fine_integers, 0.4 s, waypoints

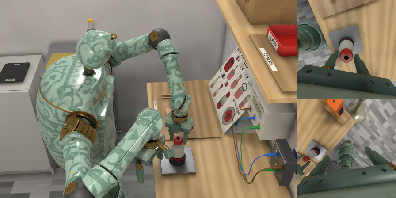R 334 -334 312, 0 0 -100, -50 -87 0, 110. L 435 -42 152, -1 0 -100, 92 -38 -1, 50. Base. Camera 386 -1090 1216, -6 78 -63, 100 6 -2
33365,-33401,31182,-30322,8153,12,11000,43484,-4226,15250,-26078,-17460,138,5007,0,0,0

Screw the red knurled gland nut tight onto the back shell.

33371,-33413,31165,-30321,8153,12,11000,43500,-4223,15254,-24081,-20142,142,5007,-9,0,-3
